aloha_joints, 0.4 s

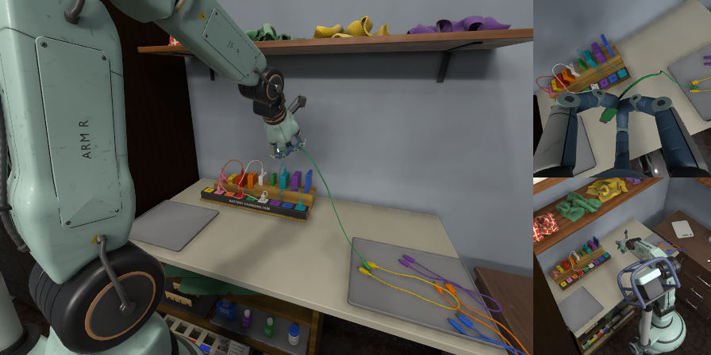R joints 12 -3 118 11 19 128, 516 -97 342, 66 -9 -75, -66 -54 -52, 4, tips 0 -14 132, 0 2 133, -12 7 132. Torso joints 309. Base. Camera -149 -291 551, 85 35 -40, 38 -93 0
[0.214, -0.050, 2.052, 0.200, 0.332, 2.233, 0.03, 0.000, -0.014, 0.132, 0.000, 0.002, 0.133, -0.012, 0.007, 0.132, 0.309, 0.000, 0.000, 0.000]

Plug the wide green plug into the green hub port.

[0.088, -0.017, 2.143, 0.295, 0.082, 1.992, 0.00, 0.000, -0.010, 0.130, -0.004, -0.002, 0.128, -0.008, 0.005, 0.129, 0.309, 0.000, 0.000, 0.000]
